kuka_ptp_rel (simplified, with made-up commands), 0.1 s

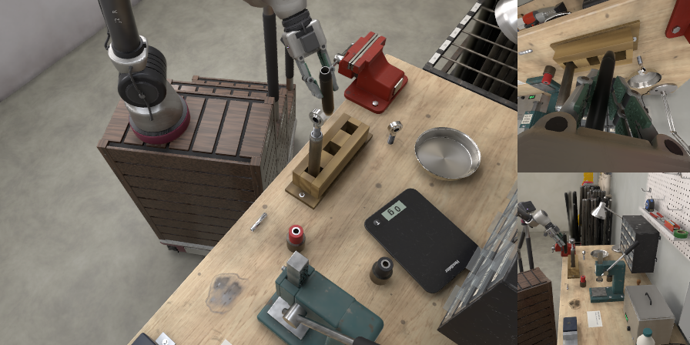R joints -107 -2 133 -54 41 116, 294 402 207, 42 45 -79, -55 82 18, 28. Camera 1003 432 950, -51 -15 -84, -18 98 -7

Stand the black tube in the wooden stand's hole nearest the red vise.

PTP_REL {A1 -0.16, A2 2.24, A3 -1.24, A4 -1.80, A5 0.17, A6 -1.73}
GRIP(0.0)
